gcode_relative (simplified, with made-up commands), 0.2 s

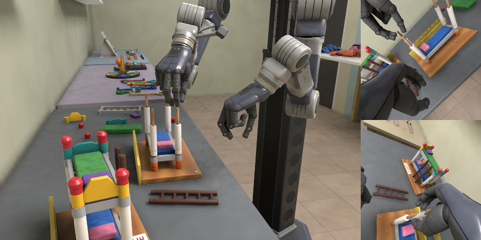R 474 106 217, 1 1 -100, 88 48 1, 25, tips 15 26 124, 24 67 125, 6 67 125, -10 41 63, -22 40 57. L 364 219 132, 0 0 -100, -81 59 0, 25, tips 15 -27 124, 23 -67 126, 7 -67 125, -10 -40 66, -21 -39 59. Base. Camera 929 761 426, -55 -78 -32, -82 58 -1

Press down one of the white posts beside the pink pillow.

T1 G91 G1 X-0.5 Y-0.5 Z3.9 A0.0 B0.0 C0.0 S25.5
T1 M100 (middle) 1.0 -0.1 0.0
T1 M100 (ring) 0.0 -0.1 1.5
T2 G91 G1 X0.0 Y0.0 Z0.0 A0.0 B0.0 C0.0 S25.3
